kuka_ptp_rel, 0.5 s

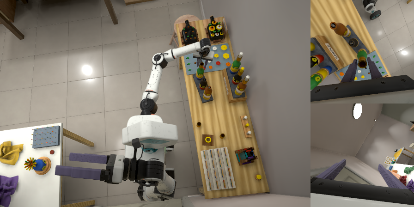R joints 156 -3 -15 32 10 69 -121, -105 -147 1023, -97 8 24, -20 36 -91, 128. L joints 99 80 -81 76 -93 108 -110, 403 590 222, 0 0 -100, -97 26 0, 40. Torso joints 312. Base. Camera 224 -209 1694, -10 33 -94, 99 0 -10

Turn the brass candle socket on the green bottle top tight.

L: PTP_REL {A1 2.30, A2 -0.10, A3 -2.81, A4 -0.26, A5 0.54, A6 -0.25, A7 57.70}
